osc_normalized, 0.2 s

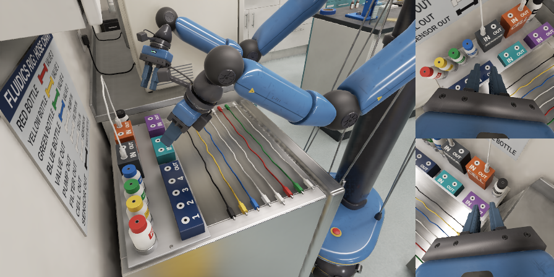R 748 -242 159, 50 35 -79, 72 -67 16, 23. L 747 76 160, 52 -30 -80, -67 -73 -16, 23. Base. Camera 803 557 517, -23 -75 -62, -94 35 -7

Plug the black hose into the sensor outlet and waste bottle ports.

[-0.134, -0.049, -0.020, -0.188, 0.099, 0.092, 0.50, -0.140, 0.129, -0.019, 0.186, 0.105, -0.110, 0.50, 0.000, 0.000, 0.000]
